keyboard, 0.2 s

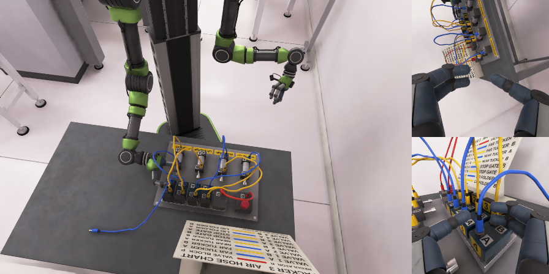R -123 970 350, 70 1 -72, -71 -8 -69, 30, tips 0 -24 130, 12 23 130, -12 23 130. L 352 891 734, -53 38 -76, 40 90 17, 31, tips 0 24 129, 12 -24 130, -12 -24 130. Base. Camera 1073, 2 86 51, 100 -2 0

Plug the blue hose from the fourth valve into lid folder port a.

R> a5 r13 w5 thumb 0 -2 0 index 0 2 1 middle 0 2 1
